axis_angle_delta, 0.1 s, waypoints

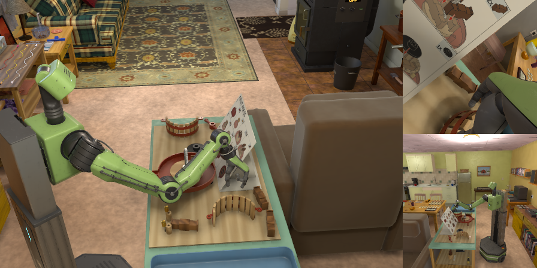R 559 -444 127, -34 -10 -93, 78 -59 -22, 29, tips 15 16 124, 15 77 125, 7 44 74, -10 40 66. Base. Camera -410 -1348 1292, 54 62 -57, 75 -66 -1

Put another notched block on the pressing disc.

position: 4.0 -1.2 -0.5; rotation: -0.16 -0.88 0.45 6.2; gripper: 3.0; thumb: 0.0 0.0 0.0; index: -0.1 0.0 0.0; middle: 0.0 0.0 0.0; ring: 0.0 0.1 -0.1
base: 0.0 0.0 0.0
